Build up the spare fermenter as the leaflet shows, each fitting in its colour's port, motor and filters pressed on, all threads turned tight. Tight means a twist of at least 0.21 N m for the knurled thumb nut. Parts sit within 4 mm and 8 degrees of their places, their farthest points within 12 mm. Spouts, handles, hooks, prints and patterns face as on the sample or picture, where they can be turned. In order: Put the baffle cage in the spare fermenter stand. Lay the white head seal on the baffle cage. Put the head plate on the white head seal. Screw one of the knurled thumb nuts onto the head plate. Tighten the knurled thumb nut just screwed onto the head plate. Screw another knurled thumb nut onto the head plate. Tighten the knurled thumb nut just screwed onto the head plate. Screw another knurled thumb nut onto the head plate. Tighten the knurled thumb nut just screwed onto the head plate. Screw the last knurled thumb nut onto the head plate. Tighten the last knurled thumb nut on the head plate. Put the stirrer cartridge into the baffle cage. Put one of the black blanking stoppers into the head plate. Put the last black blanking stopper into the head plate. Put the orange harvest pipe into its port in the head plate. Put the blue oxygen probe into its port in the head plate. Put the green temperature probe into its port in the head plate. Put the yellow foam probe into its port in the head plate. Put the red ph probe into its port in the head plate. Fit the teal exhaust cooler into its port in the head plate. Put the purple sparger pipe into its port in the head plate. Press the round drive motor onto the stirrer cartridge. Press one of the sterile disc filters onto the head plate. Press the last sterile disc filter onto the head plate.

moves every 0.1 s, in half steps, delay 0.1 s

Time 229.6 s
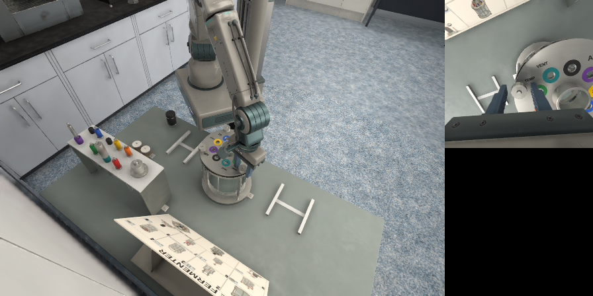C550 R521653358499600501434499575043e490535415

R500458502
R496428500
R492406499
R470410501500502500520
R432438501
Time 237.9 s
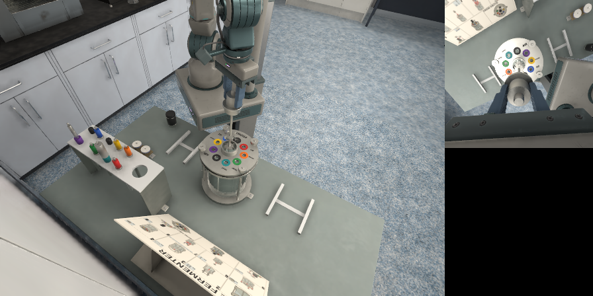C550 R510600379499600501442499581038e486514459

R500558500
R500560500
R500560502
R500560502
R500560500
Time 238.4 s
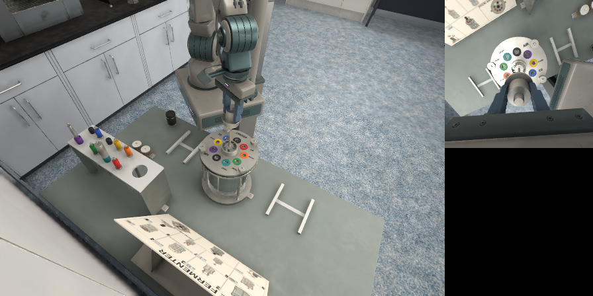C550 R510615379499600500442499581038e484516453

R500560502
R500560502
R500560502
R500560502
R500558500
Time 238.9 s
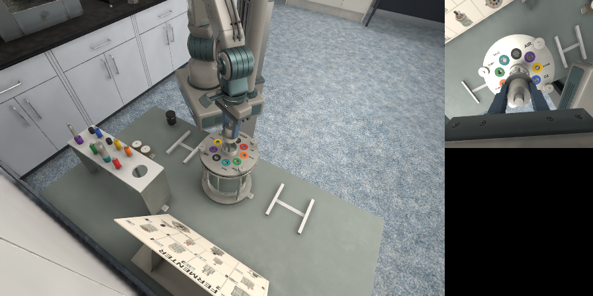C550 R510632379499600500442499581038e483519443

R500548502
R500536502
R500526502
R500526502
R500520502
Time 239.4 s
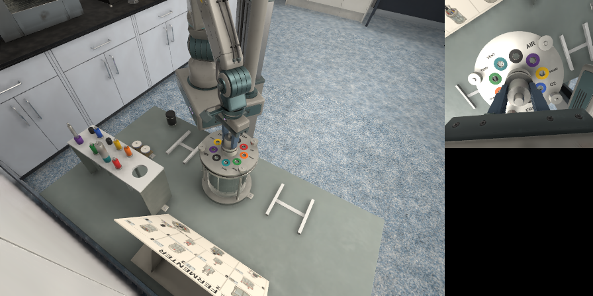C550 R510643379499600500442500581038e483522435

hold
hold
R498504502
R498502502500500500512
hold
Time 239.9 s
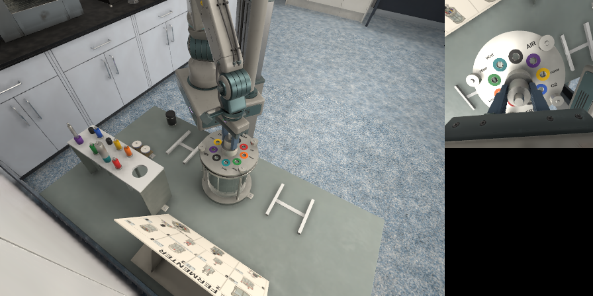C550 R510644379499600500442499581038e483523434

hold
hold
hold
hold
R500494500
R500472500
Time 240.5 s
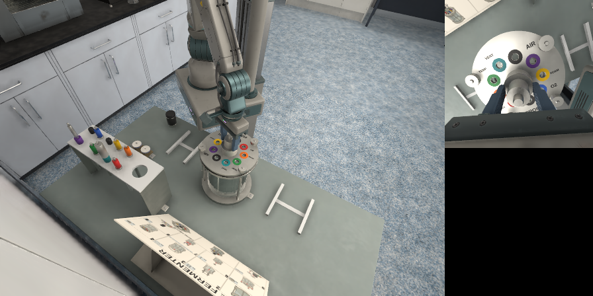C550 R510645380499600500442499581050e483523434

R500444500
R498416502
R490402503
R461414504
R431438507502500500483
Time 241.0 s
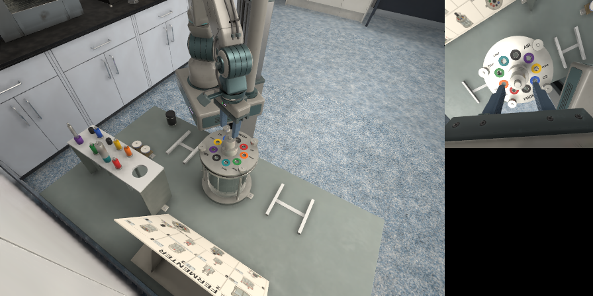C550 R508626380499600500442500581050e483518445

R405472508
R394498509500498500500
R390510510
R388510510
R388510508
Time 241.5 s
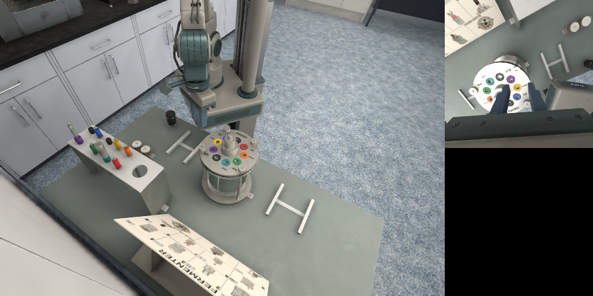C550 R483622382500600500441500581033e480515455

R390510508
R390510508
R390510510500498500500
R388510510
R388512508
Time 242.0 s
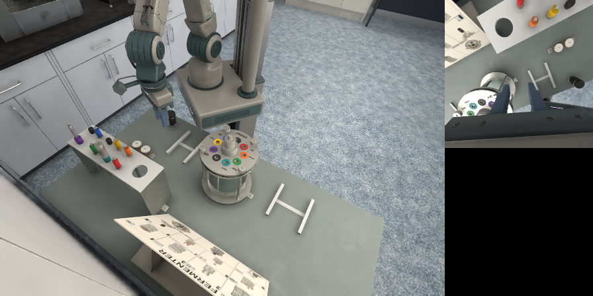C550 R455625384501600500441500580033e473516454

R390510508
R390510510
R390510510
R390510508500498502500
R392514508
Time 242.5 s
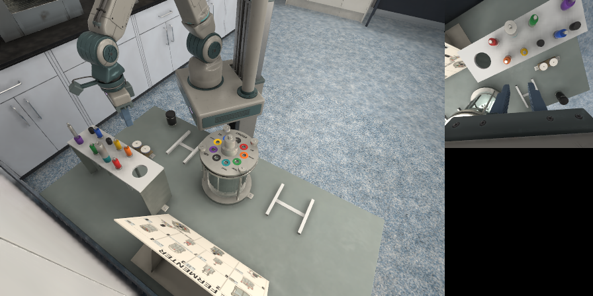C550 R426627387501600500440500580033e462519451

R396524509
R415550507
R439578503500500500500
R470594501e443540470
R490598501
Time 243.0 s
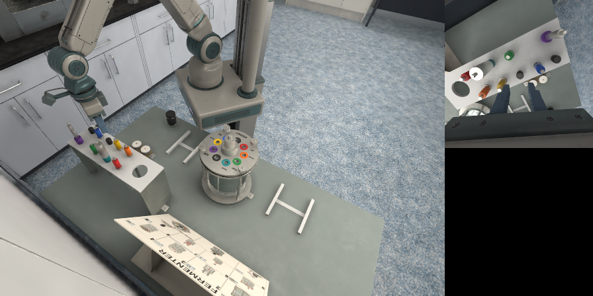C550 R404640388501600501440500580033e447527445

R502582502
R502558500
R502530500
hold
hold
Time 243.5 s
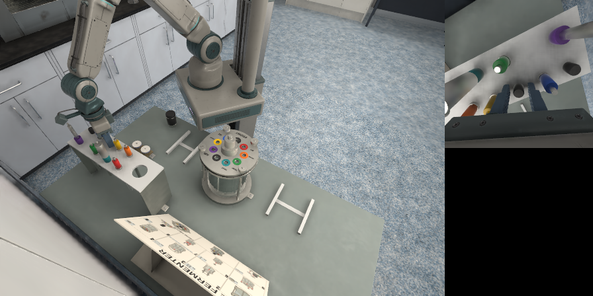C550 R404656388501600501440500580033e439534438

hold
R500498500500500500467
hold
R500500500
hold
R500496500
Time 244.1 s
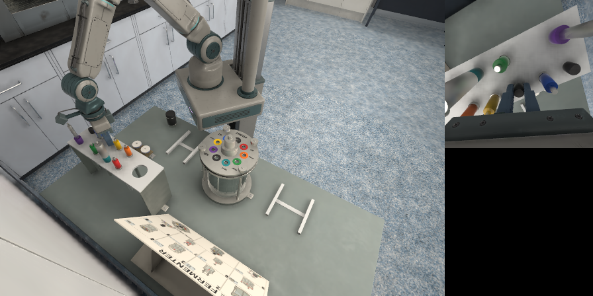C550 R404656388500600501440500580018e439534438

R500470500
R502442500
R514414502
R532404501
R562416503
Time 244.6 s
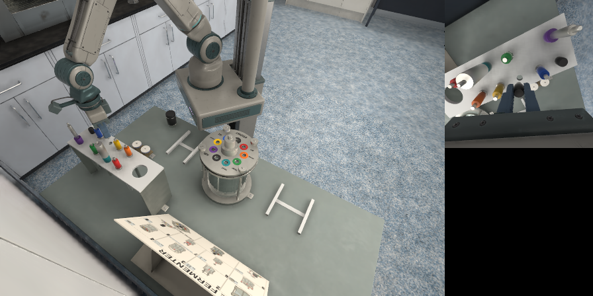C550 R406643388500600500440500580018e444530442

R588440502
R604466501
R612484502
R616492505500502500500
R616494505
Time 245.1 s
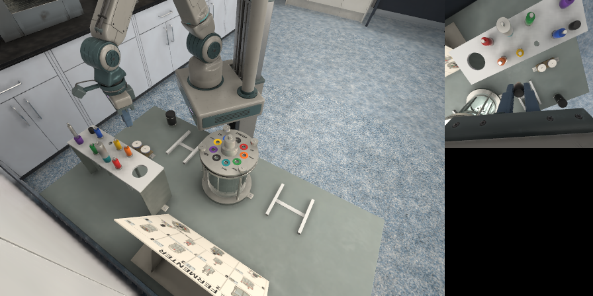C550 R431631389500600500440500580018e460520450

R614494504
R614494502
R614494502
R616494503
R614494504500502498500
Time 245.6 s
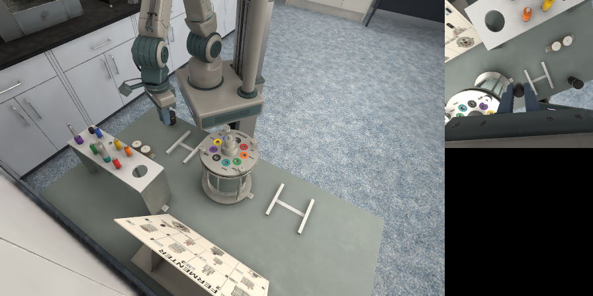C550 R461630390499600500440499580018e474516456

R614494504
R614494504
R614494502
R614494502
R614496502
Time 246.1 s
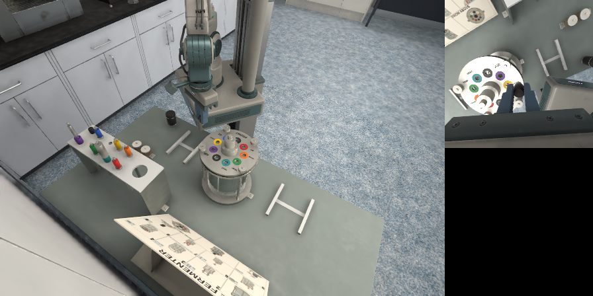C550 R490628391499600500441499581018e482514458

R614504502
R608518502500502500500
R582548501
R552576502
R522578500
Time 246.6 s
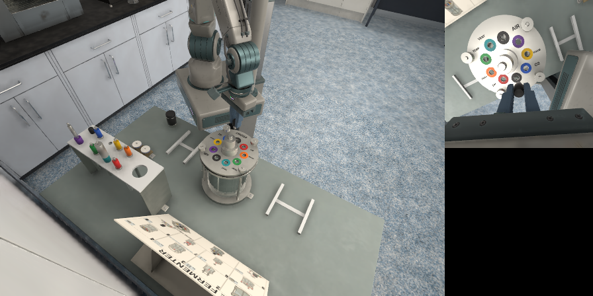C550 R516635391498600501442499581018e485516450

R506562501
R500534502
hold
hold
hold
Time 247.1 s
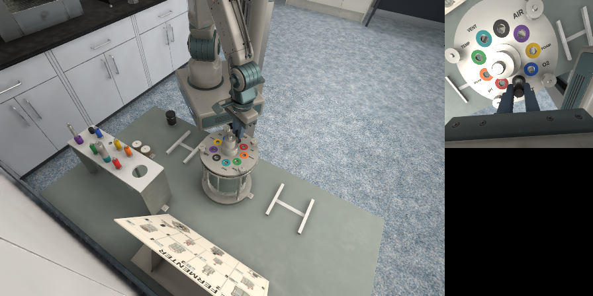C550 R518646391499600500442499581018e486521438

hold
R498500500
R498504500
R498508500
R500512500
R500512500
R500510500
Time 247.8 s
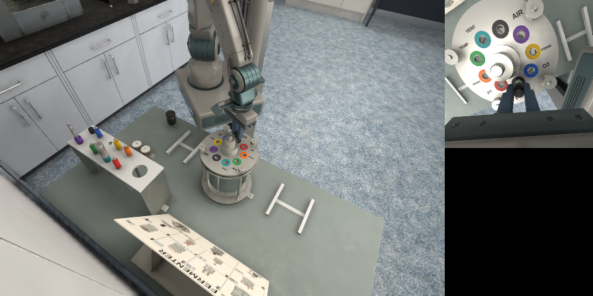C550 R517647391499600500442499581018e486521437

R500510500
R500512500
R500512500
R498512500
R498516500
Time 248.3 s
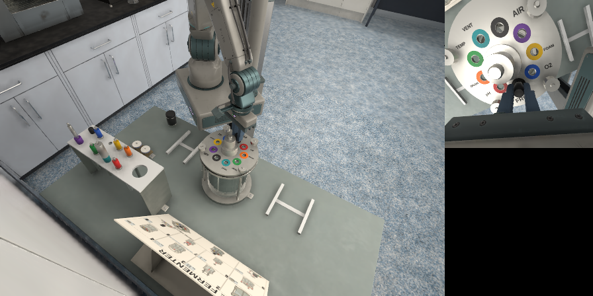C550 R517650391499600500442499581018e486522435

R498516500
R498516500
R498516500
R498516500
hold
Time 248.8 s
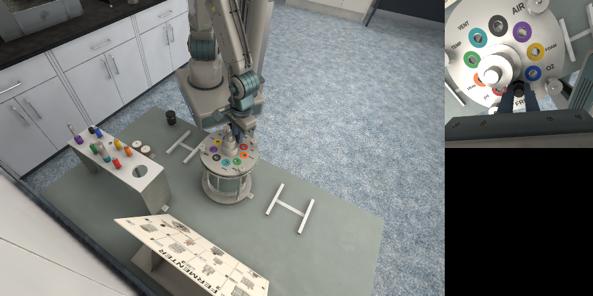C550 R517652391499600500442499581018e487523433

R500500500
hold
R498500500
hold
hold
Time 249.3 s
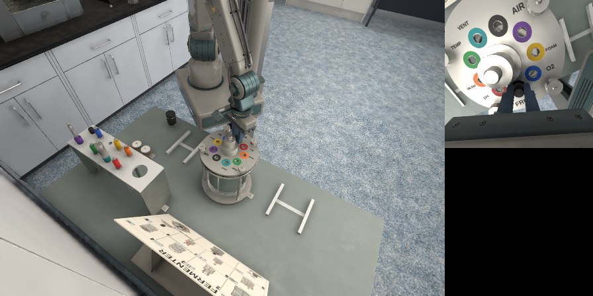C550 R517652391499600500442499581018e487523433

hold
R498508500
R500516500
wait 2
R500510500
R498504500502500500510
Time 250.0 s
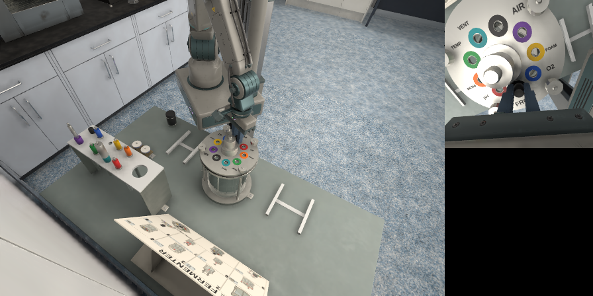C550 R517652391499600500442499581018e487523433

R498502500502500500507
hold
hold
R502494502
R500472500
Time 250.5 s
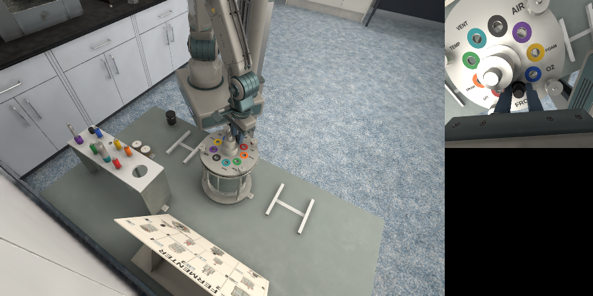C550 R517653391499600501442498581025e487523432

R496446500
R482424502
R463418506500500500508
R433438509
R406466514
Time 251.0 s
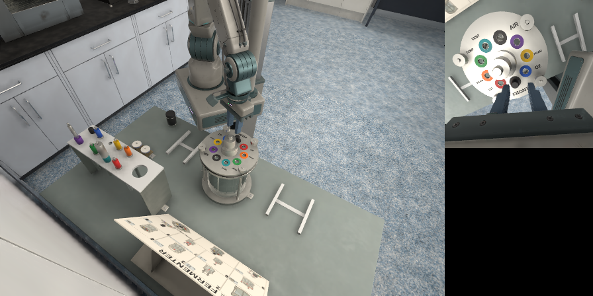C550 R512637392499600501442499581033e485518446

R392486514500498500500
R392494514
R392496514
R390496514
R392496514
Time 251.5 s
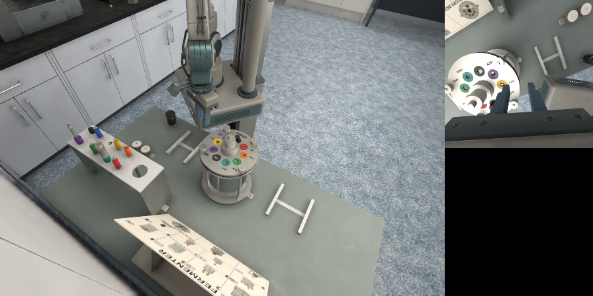C550 R485633395500600501441499581033e482514458

R392496516
R392496514
R390494514500498500500
R390496514
R392496514
